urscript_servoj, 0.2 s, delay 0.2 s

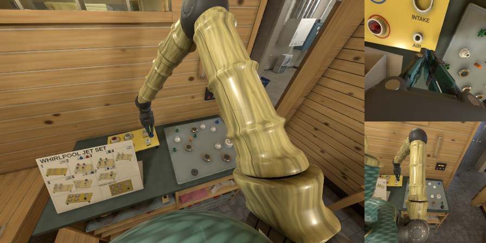R joints 132 2 22 99 -30 -39 43, 751 -48 176, 0 0 -100, -10 -100 0, 6. Torso joints 715. Base. Head -22 40. Camera 129 -31 753, 71 -28 -64, -37 -93 0
servoj([2.2955, 0.0431, 0.3864, 1.7331, -0.5176, -0.6747, 0.7504])
rq_move(242)
set_torso([0.715])
set_base([0.000, 0.000, 0.0000])
set_head([-0.3786, 0.6977])

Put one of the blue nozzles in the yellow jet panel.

servoj([2.2474, -0.0851, 0.4609, 1.6032, -0.4599, -0.7300, 0.8127])
rq_move(255)
set_torso([0.716])
set_base([0.000, 0.000, 0.0001])
set_head([-0.3764, 0.6977])
